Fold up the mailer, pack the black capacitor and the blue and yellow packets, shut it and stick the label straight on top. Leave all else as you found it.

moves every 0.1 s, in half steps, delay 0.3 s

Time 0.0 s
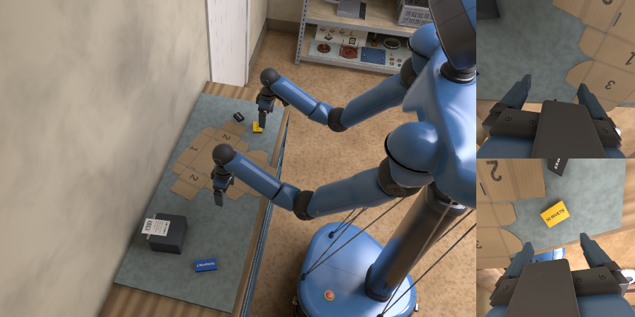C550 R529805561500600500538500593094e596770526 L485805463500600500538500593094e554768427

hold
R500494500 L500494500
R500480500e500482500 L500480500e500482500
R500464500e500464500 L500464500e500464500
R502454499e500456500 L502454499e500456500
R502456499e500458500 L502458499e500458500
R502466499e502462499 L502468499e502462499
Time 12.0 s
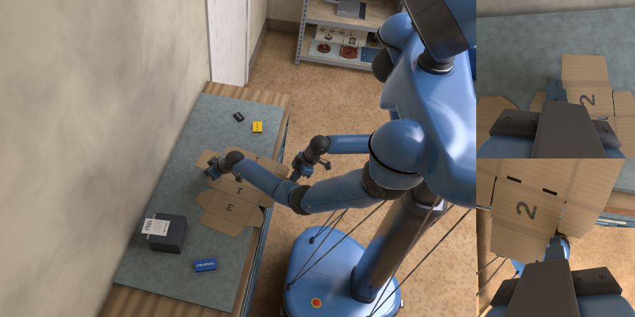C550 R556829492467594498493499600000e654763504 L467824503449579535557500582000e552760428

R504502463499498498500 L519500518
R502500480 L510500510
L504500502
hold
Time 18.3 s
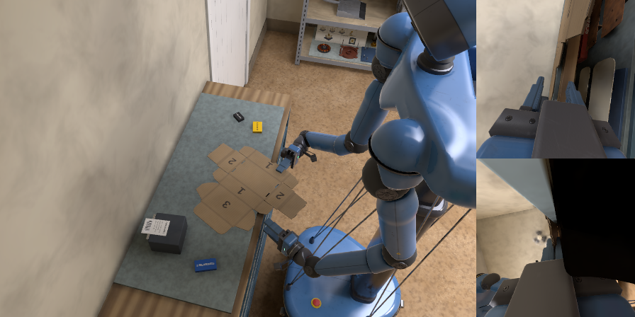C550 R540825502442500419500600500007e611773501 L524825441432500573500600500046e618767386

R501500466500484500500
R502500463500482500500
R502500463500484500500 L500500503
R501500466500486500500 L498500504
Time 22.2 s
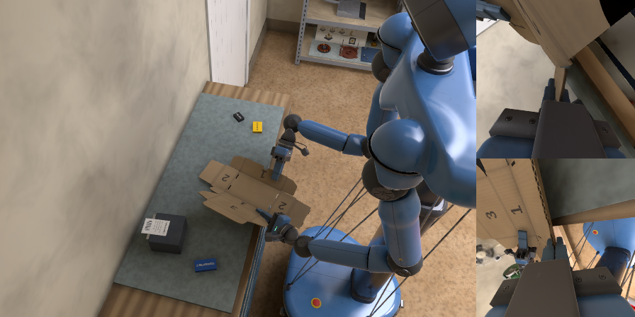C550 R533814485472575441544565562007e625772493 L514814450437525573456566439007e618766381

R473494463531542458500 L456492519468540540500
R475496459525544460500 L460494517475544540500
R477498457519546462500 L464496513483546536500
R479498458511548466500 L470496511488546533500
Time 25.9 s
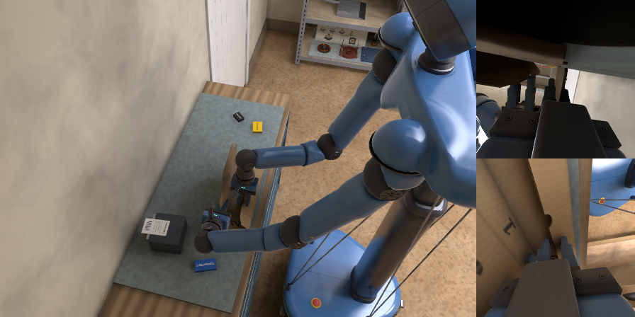C550 R503818460498599488597499474024e580766488 L486816461527534590404500529007e541761399

R487512503500500503503
R487496503
R487478503498498504509
R490454503
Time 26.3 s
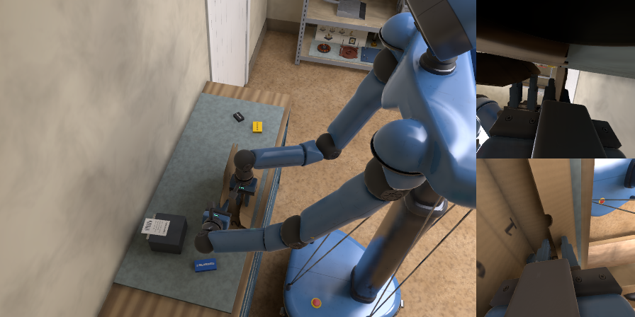C550 R502818460499599488597498474024e579766488 L486816461527534590404499529007e541761399

R501440504498498504508
R523456513489498509500
R547480524477496513500
R563494532470496516500
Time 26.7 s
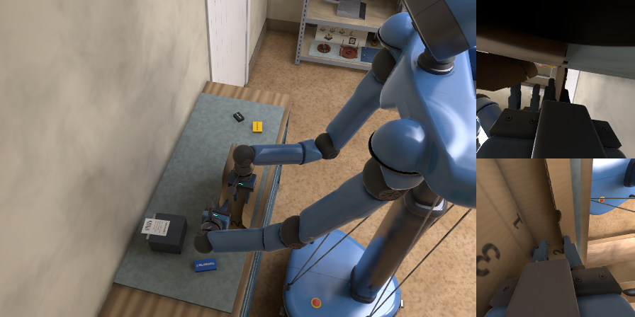C550 R501809461497599487597500475038e579766488 L485816461527534590404500529007e541762399

R573498534466496519503 L504514502497500500500
R577502536464494518500
R581504538462492517505
R582508540462490517500
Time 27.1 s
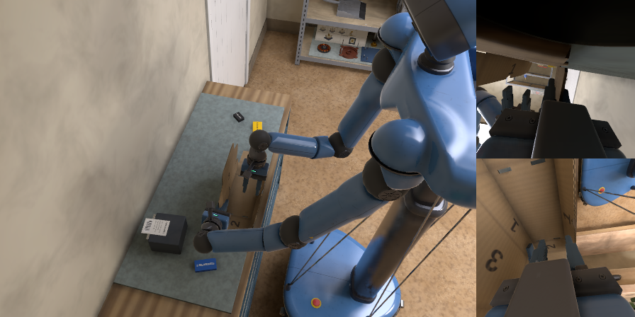C550 R514806467486593467597506476041e599772496 L485816461528534590404500529007e541761399

R581514541464490516506
R575520543464490516500
R566528545464492516504
R547538550465498520500
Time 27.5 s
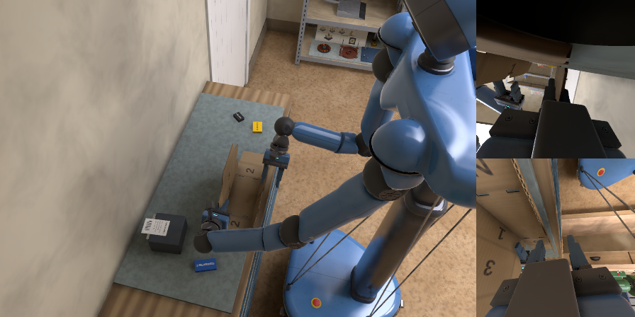C550 R533807476478578441597513480052e623773496 L485816461528534590404500529007e541761399

R526546553467504523500
R508550555473510524500
R492552555479514525500
R486544544485514520500
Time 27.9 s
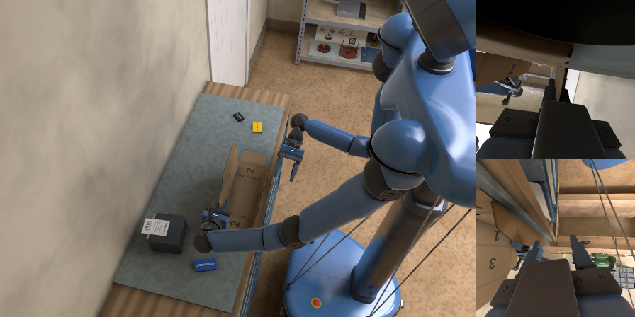C550 R544816489466551421594524475056e627771488 L485816461528534590404500529007e541761399

R484530531490510513500
R490516516
R495506504500502500500
hold
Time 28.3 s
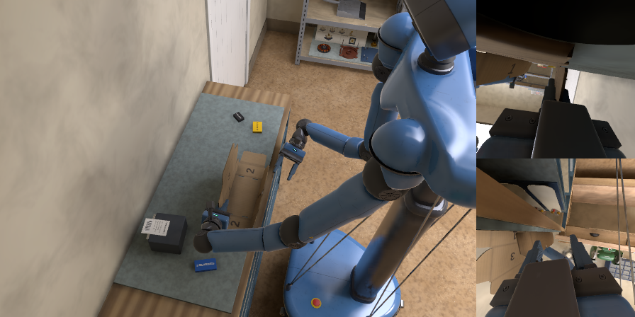C550 R541824497453537420587533464056e621773490 L485816461528535590404500529007e541761399

hold
hold
hold
R498502501
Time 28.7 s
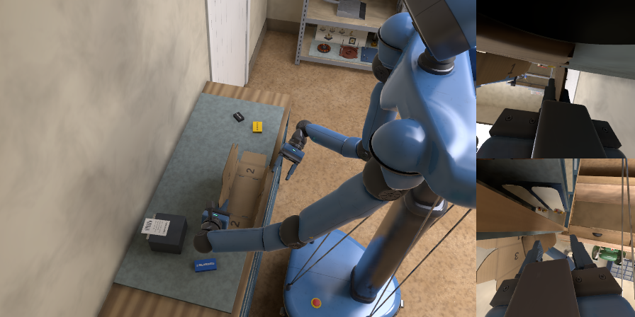C550 R541824497452537420587533463056e620773490 L485816461528535590404500529007e541761399

R497502500
hold
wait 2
R472490507502496503500 L510512500497502500500
R448478508504492505500 L516512498
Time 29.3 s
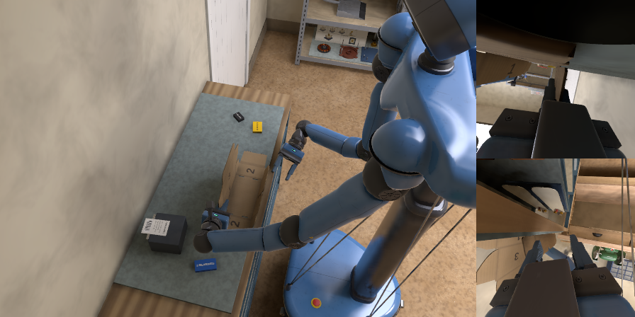C550 R541824497452537420587533463056e620773490 L485816461528535590404500529007e541761399

R443478496504490502500 L513512497499504498500
R451484480504490499500
R466490466504490499500 L507512499497498500500
R478494459503492500500 L506512501497492500500
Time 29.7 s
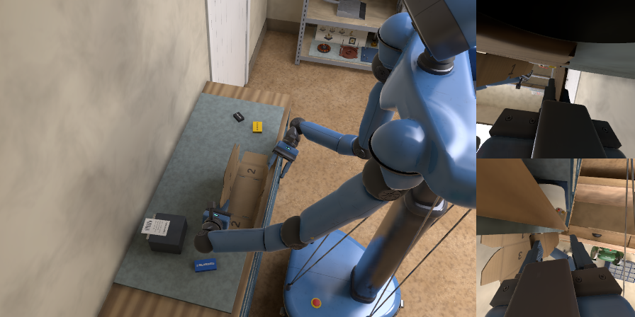C550 R532821497456538419588536469056e616773495 L487816460529534589405499531007e541762399

R486498460501494502500 L504512502496488498500
R490500465502496499460 L504512502498486497500
R491500472502498499460 L504512502499488498500
R490498477500498500460 L504512502499490498500
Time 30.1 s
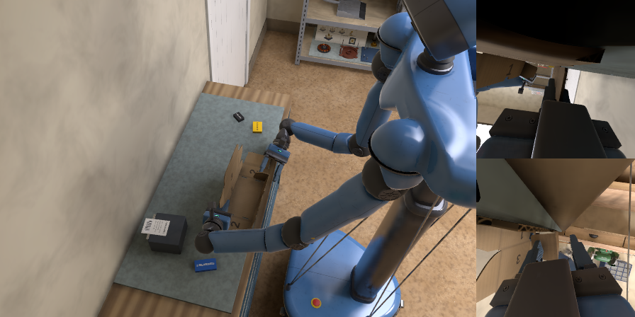C550 R527819489461540417590536475056e614773497 L486816460526535590404499528007e544763399

R490498487500500500460
R489498496500500500464
R490498500
R493498501
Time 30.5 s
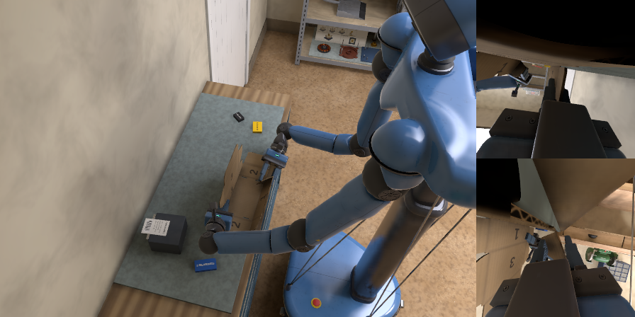C550 R525819484462541417590536476022e614773497 L486816460521535591402499522007e547765398

hold
R499500496500498500526
hold
hold
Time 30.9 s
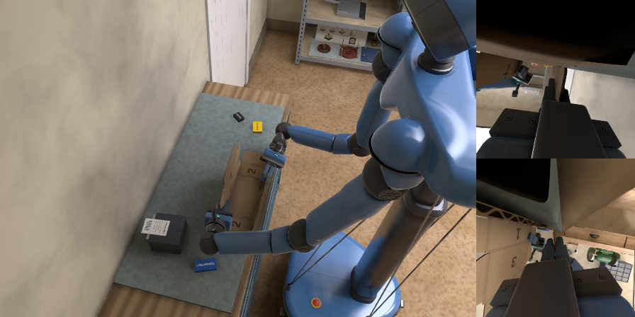C550 R523819485461540417590535475008e614773497 L486816460520534592402499522007e547765398

hold
hold
hold
R498500501
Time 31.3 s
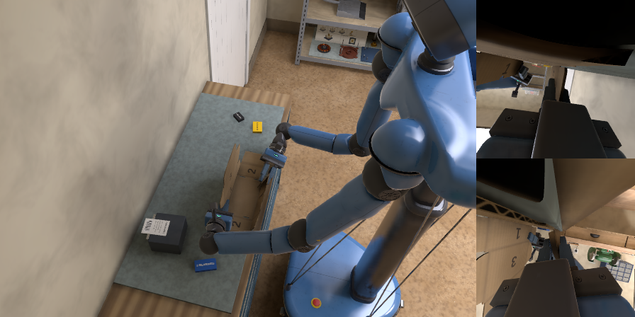C550 R523818484462540417590536476034e614773497 L486816460520535592402499522007e548765398

R501500507
R501500517
R500498536497504492503
R496496557493508485514
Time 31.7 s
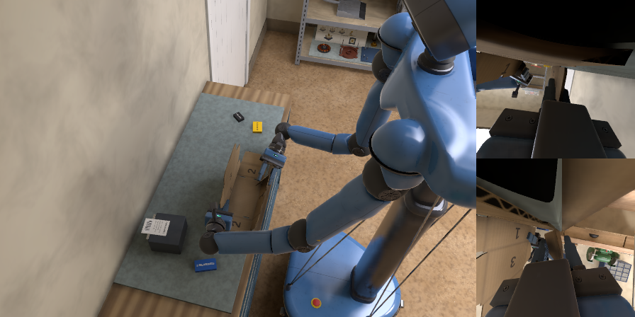C550 R523818485462540417590536476034e613773498 L486816460520535592402499522007e548765398

R480494574491512476500
R458494586489514470500
R442498591490516467500
R431504587495514468500
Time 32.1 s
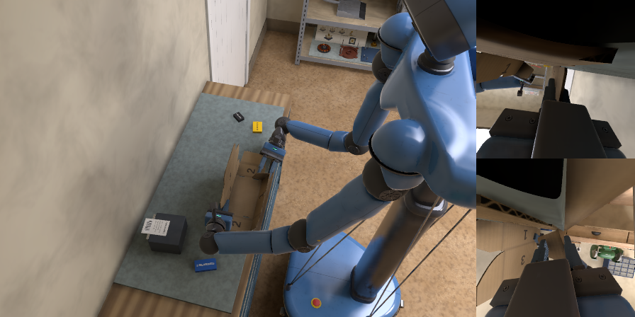C550 R522818496462541417592525470034e608773501 L486816460520535592402499521007e548765398

R416506568501512476500
R404506550505510483500
R400504535504506492500
R406502523
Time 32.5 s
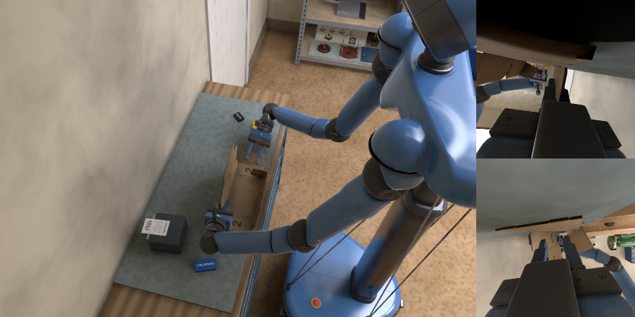C550 R506818515463546419591503459036e589768516 L486816460520535592402500521007e548765398

R426502497500500500500
R452502474498498501500
R477502477498498501500
hold
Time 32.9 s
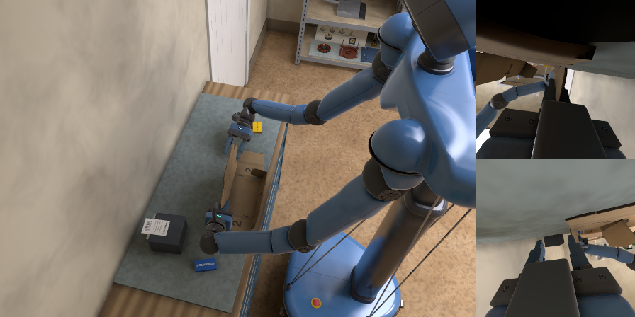C550 R487818519463548420591500458048e570757526 L486816460520535592402500521007e548765398

R499500498
hold
R502502499
R513500490496498501500 L508512504499498498500
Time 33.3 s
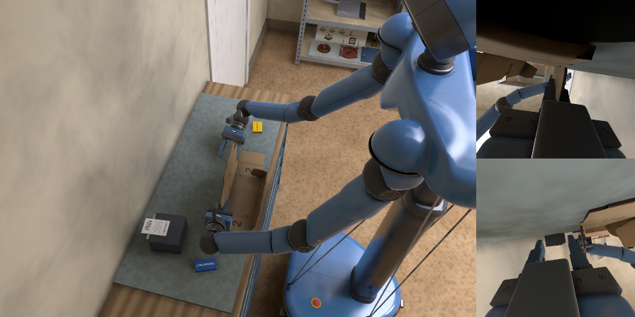C550 R484818516463547420591500458048e567755526 L486816460520535592402499521007e548765398

R524498479492496503500 L509512505499496498500
R536498474492494503500 L509512505499496498500
R545500473492492503500 L508512507499496498500
R541502465492490503500 L507512505500496497500
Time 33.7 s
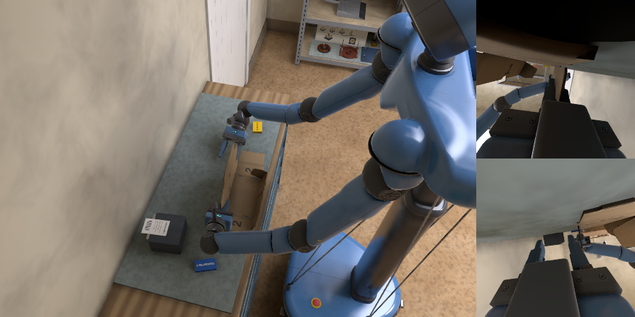C550 R487818513464544418592500460048e569757524 L486816460519535592402499520007e549765398

R531502455492490503500
R513502449493490501500 L505512503499500498500
R499502450493490501500 L507512502499504498500
R490502455492490503500 L507512502500508497500
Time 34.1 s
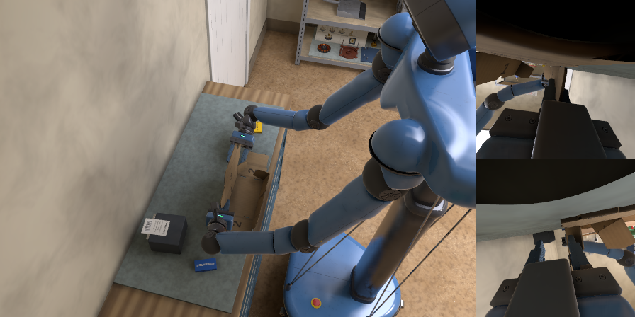C550 R495818506468539413594500466048e576762519 L486816461518535592402499519007e549766398

R486502463494492502460 L507512502499508498500
R490502475496492501460 L507512502499504498500
R498500484498492501460 L507512502
R503500490500492500500
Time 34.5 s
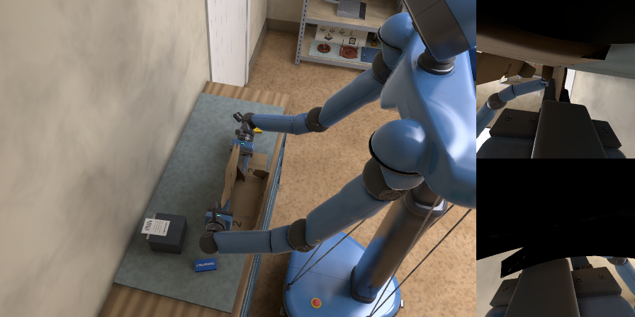C550 R494818496474534409596500473048e573761518 L487816461523535591403500524007e546764398

R503500495500492500460
R503500498
R503500500500498500500
hold
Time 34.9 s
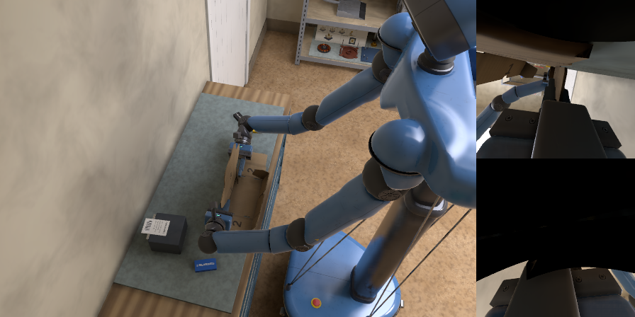C550 R495818493481533408598500480008e569759518 L487816461523535591403500525007e546764398

hold
hold
R496508501503502500500 L503506500499500498524
R497512500505502503500 L500502497500500500500
R497512500 L498498494
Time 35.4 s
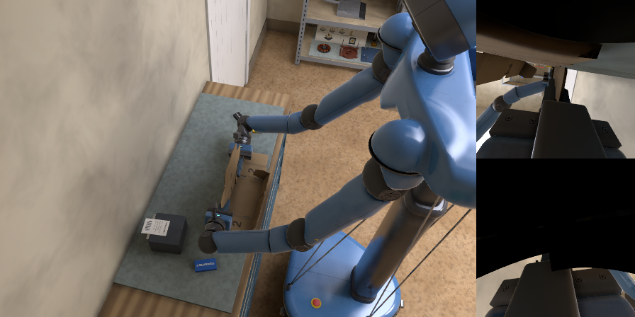C550 R496818493482533407598500481007e569759518 L487816461523535591403500525007e546764398

R498512501506506501500 L496498485500496500500
R498512501504506502500 L494506467497488500500
L492514451494482499500
L491514443494480499500
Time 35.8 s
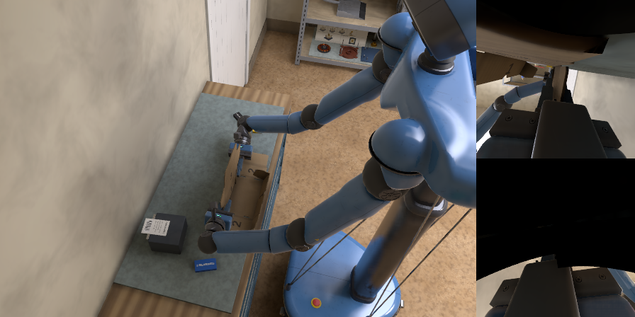C550 R495818493481534408598502480007e569759518 L487815459523535591403499525029e547764398

R499512498 L494512447494482499500
L513508462496490501500
L534504481498496501500
L545504503500498500500
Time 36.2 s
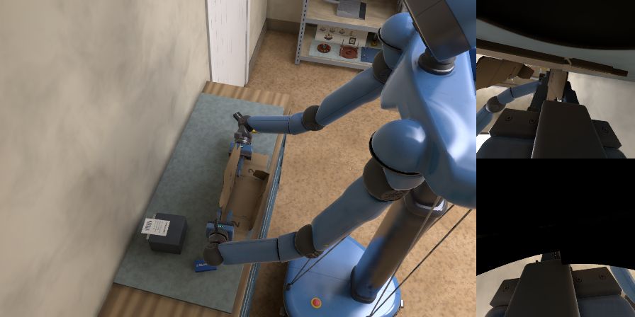C550 R495818493480534408598503479007e570760518 L486818447510539592401500511031e554768393

L546506523500496497500
R500512500502500499500 L535508538
R500512500502498499500 L523506548500498500500
R502512499503496500500 L504506550
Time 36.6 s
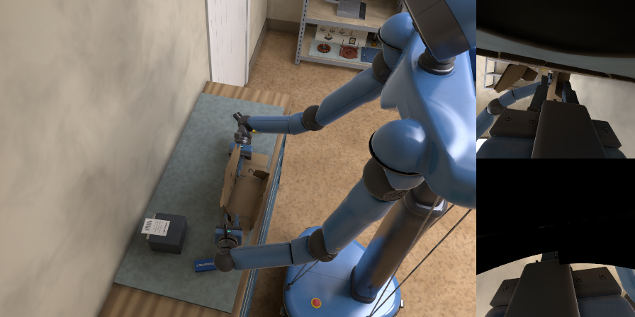C550 R495818493480534408598503480007e570759518 L494818447507539592400500508031e566771393

R502512499503496500500 L487504548
L474504541
R502512499503496498500 L469502532
L473502521
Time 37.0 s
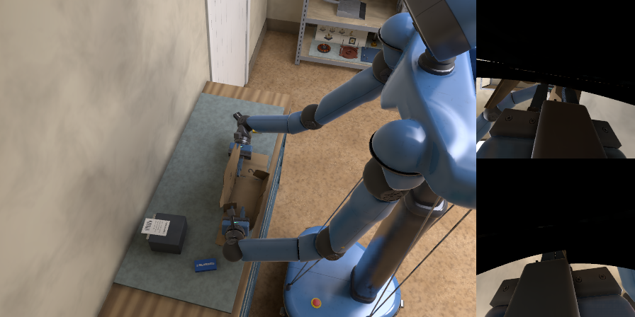C550 R495818493482534408598503482007e568758518 L496819457506539592400500507031e568771395

R505512496503496500500 L481500512500502500500
L492498499496502501500
L500496480494500502506
L502494458496502501500
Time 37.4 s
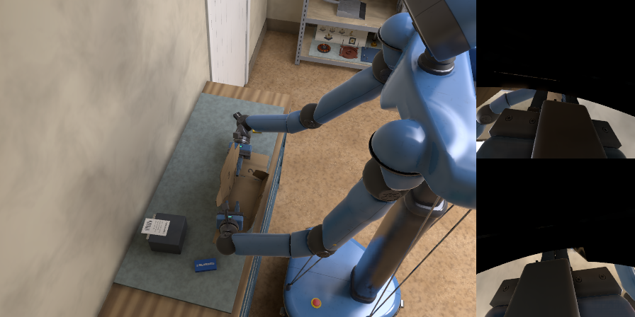C550 R495818494481534408598503481007e568758519 L492820461507539592400500507030e562770397

L500490439497504500510
L497486426498506501500
L496484424497508505504
R503512495 L505492448483518524500
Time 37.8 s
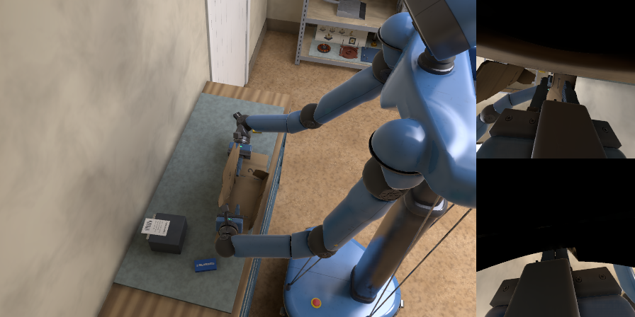C550 R495818494482534408598504483007e568758519 L492818451509543590401500510040e563770395

L516504475469530545500
L519508492461536557500
L518506496460534559500
L515504496461534561500
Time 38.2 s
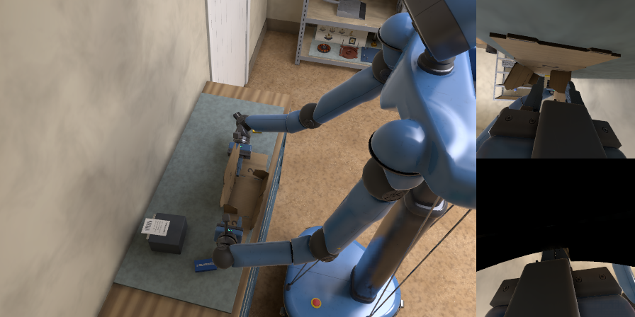C550 R495818494483534408599503483007e567758519 L494817442512555583404484524044e566771393

L513500497461532561500
L508496501461530561500
L505492503461528561500
L502486506463526562500
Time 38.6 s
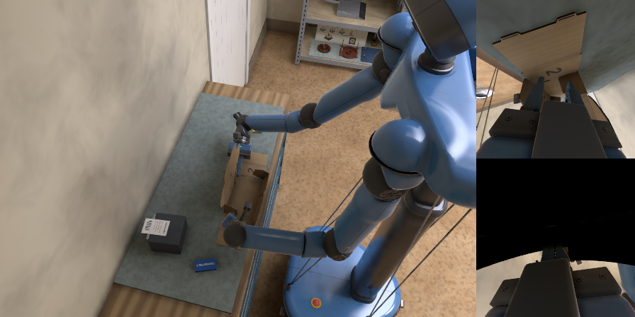C550 R495818494483534408599503483007e567758519 L498817441498580559429457556044e578773395

L502484509463526562500
L503486510464526561500
L501486512464526561500
L501488512463528560500
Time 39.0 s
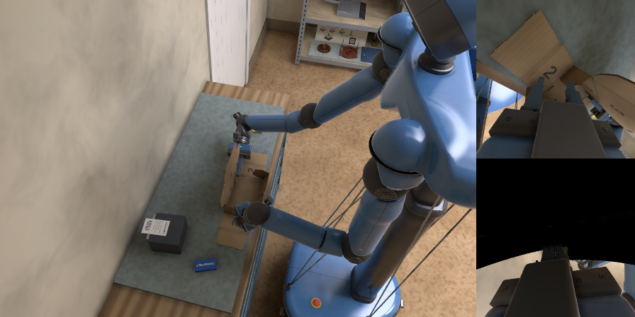C550 R495818494483535408599504483007e567758519 L499814442467587537467453581044e592773391

L503490513465528558500
L504490515466528557500
L504490515466526554500
L503492513472522545500
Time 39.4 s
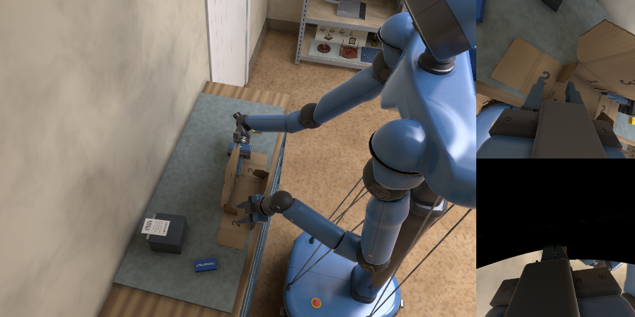C550 R495818494483535408599503483007e567758519 L500811445436573524504472596044e600771382

L503494510479516532500
L502498506488510517500
hold
L497500500
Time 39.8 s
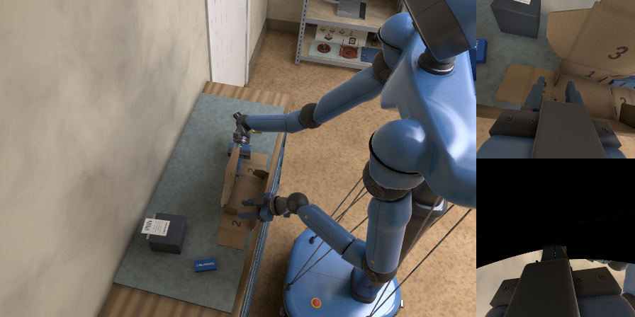C550 R495818494483535408599503483007e567758519 L501809448418553523526498597044e602770375

hold
L496504501500498500500
L494526502500496500500
L491546505502494499500
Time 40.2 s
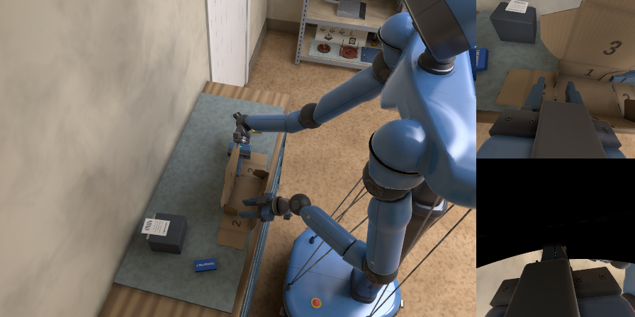C550 R495818494483535408599503483007e567758519 L502809448418552524528500596044e602770374

L487542506
L482528506500498500500
L479512506
L476498509500500500496
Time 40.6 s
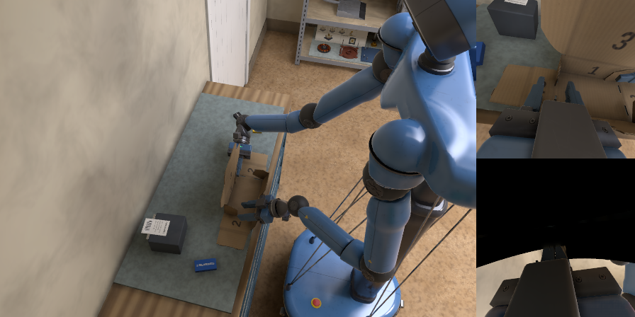C550 R495818494483535408599503483007e567758519 L500816449417551522525500597044e599770377

L472494509
L470496511500500500460
L475498510499502498460
L481500508499502498460
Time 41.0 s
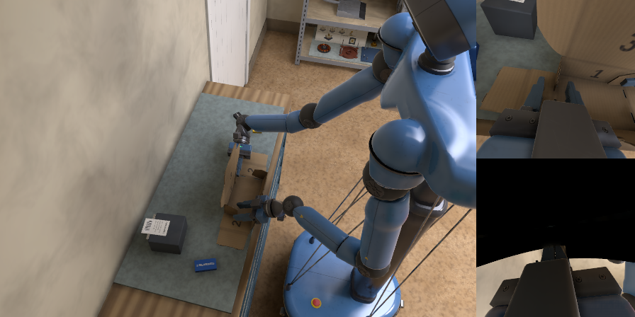C550 R495818494483535408599504483007e567758519 L495817451417551521525500597044e597771381

L488500504500500500473
hold
hold
hold
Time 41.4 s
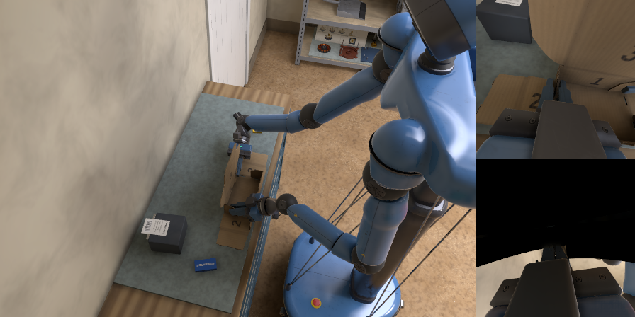C550 R495818494483535408598503483007e567758519 L491816452417552522526500597003e595772384

hold
hold
hold
L496500498500500500512
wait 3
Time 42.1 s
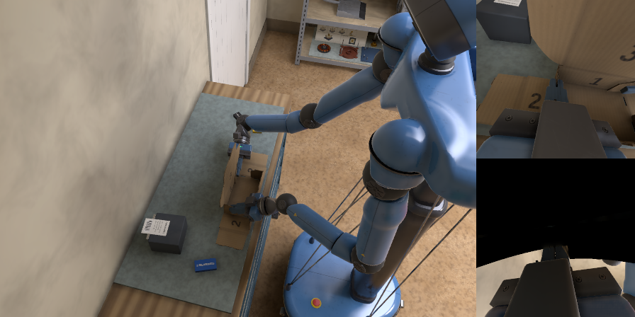C550 R495818494483535408598503483007e567758519 L491816452417552522526500597002e595772384

hold
hold
R503512495500498497500 L500502500
R503512495499498496500 L503502500
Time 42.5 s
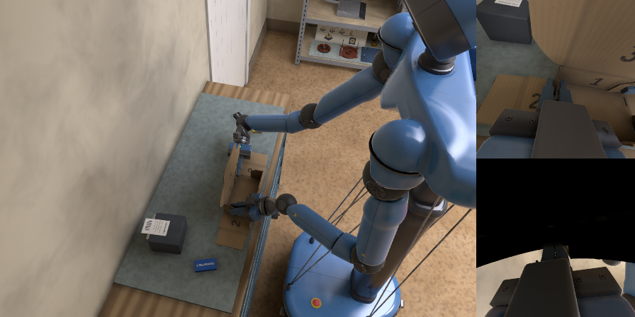C550 R495818494483535408598503483007e567758519 L491816452417552522526500597014e595772384

L500502500500500500486
L498502501
hold
hold
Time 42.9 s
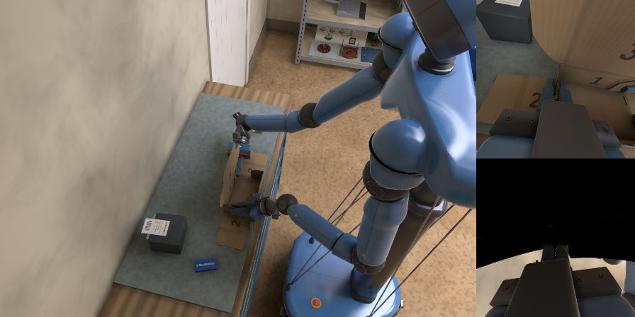C550 R495818494484535408599502483007e567757519 L492816452417552522526500597014e595772383

hold
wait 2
L497500500
hold
hold
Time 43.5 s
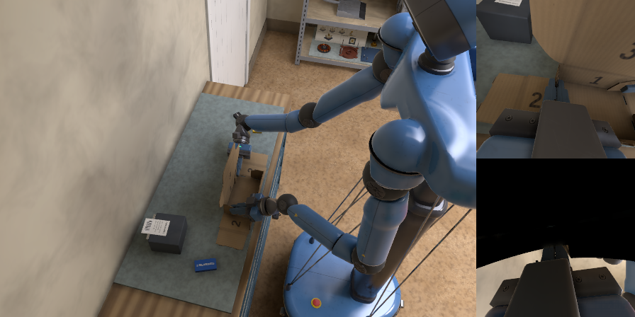C550 R495818494484535408599502483007e567757519 L492816452417552522526500597002e595772383

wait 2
R502506499500500500527 L497504500
R500502500
L497506500
R498500501 L497508500
R502498509499508498500
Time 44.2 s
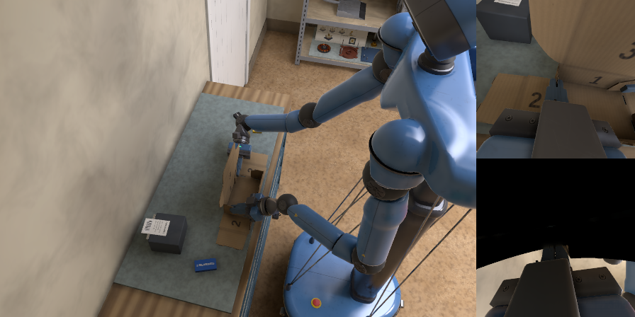C550 R495818494483535408599502483007e567758519 L492816452417552523526500597002e596772383

R509498518498518497500
R515498526500518497500
R516496533505512496500
R522492547512508496500
